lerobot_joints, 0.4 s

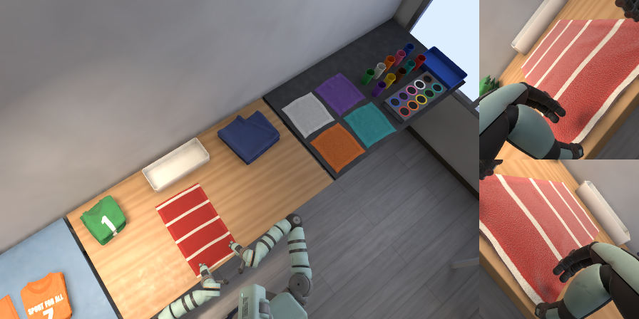R joints 94 61 -56 139 101 -122 130, 476 -101 837, 0 0 -100, 100 9 0, 40, tips 13 13 104, 18 66 105, 3 66 105. L joints 94 58 -55 136 100 -122 127, 482 84 838, -1 0 -100, -99 15 1, 40, tips 13 -13 104, 17 -65 106, 4 -66 105. Torso joints 80. Base. Camera 318 119 2662, 28 -28 -92, -61 -79 5
{"right_j1.pos": 94.4, "right_j2.pos": 61.0, "right_j3.pos": -56.3, "right_j4.pos": 138.9, "right_j5.pos": 101.0, "right_j6.pos": -121.8, "right_j7.pos": 130.2, "right_grip.pos": 50, "right_thumb_x.pos": 12.9, "right_thumb_y.pos": 13.0, "right_thumb_z.pos": 104.3, "right_index_x.pos": 18.0, "right_index_y.pos": 66.4, "right_index_z.pos": 104.7, "right_middle_x.pos": 3.3, "right_middle_y.pos": 65.9, "right_middle_z.pos": 104.9, "left_j1.pos": 94.2, "left_j2.pos": 57.5, "left_j3.pos": -55.5, "left_j4.pos": 136.3, "left_j5.pos": 100.1, "left_j6.pos": -121.6, "left_j7.pos": 126.6, "left_grip.pos": 50, "left_thumb_x.pos": 12.8, "left_thumb_y.pos": -12.8, "left_thumb_z.pos": 104.5, "left_index_x.pos": 17.4, "left_index_y.pos": -65.3, "left_index_z.pos": 105.6, "left_middle_x.pos": 3.7, "left_middle_y.pos": -65.5, "left_middle_z.pos": 105.1, "t1.pos": 80.5, "forward.pos": 0.0, "left.pos": 0.0, "turn_left.pos": 0.0}

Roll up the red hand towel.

{"right_j1.pos": 95.6, "right_j2.pos": 60.8, "right_j3.pos": -56.8, "right_j4.pos": 138.8, "right_j5.pos": 101.8, "right_j6.pos": -122.4, "right_j7.pos": 131.4, "right_grip.pos": 50, "right_thumb_x.pos": 12.4, "right_thumb_y.pos": 12.6, "right_thumb_z.pos": 103.9, "right_index_x.pos": 18.0, "right_index_y.pos": 66.2, "right_index_z.pos": 104.7, "right_middle_x.pos": 3.3, "right_middle_y.pos": 65.9, "right_middle_z.pos": 104.9, "left_j1.pos": 94.8, "left_j2.pos": 57.0, "left_j3.pos": -55.5, "left_j4.pos": 136.0, "left_j5.pos": 100.1, "left_j6.pos": -121.7, "left_j7.pos": 126.5, "left_grip.pos": 50, "left_thumb_x.pos": 12.6, "left_thumb_y.pos": -12.3, "left_thumb_z.pos": 104.2, "left_index_x.pos": 17.4, "left_index_y.pos": -65.2, "left_index_z.pos": 105.6, "left_middle_x.pos": 3.6, "left_middle_y.pos": -66.2, "left_middle_z.pos": 104.4, "t1.pos": 80.4, "forward.pos": 0.1, "left.pos": 0.0, "turn_left.pos": 0.0}
